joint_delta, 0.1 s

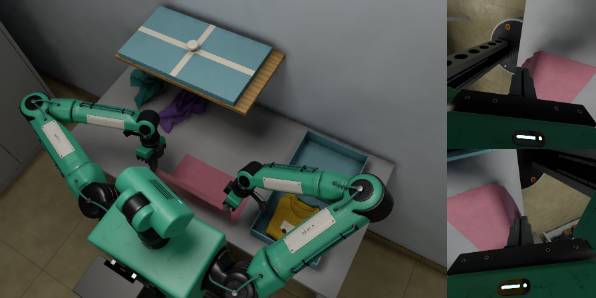R joints 122 30 -123 136 127 -44 167, 300 -48 158, -35 30 -89, -94 -6 34, 2. L joints 117 71 -119 140 114 -84 -26, 300 273 156, -34 -10 -93, 94 -2 -34, 2. Torso joints 585. Base. Camera -96 -393 1452, 39 32 -86, 52 -85 -8

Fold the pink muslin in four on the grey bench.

R495503499489502490489498 L494487501485503498497498 B500500500
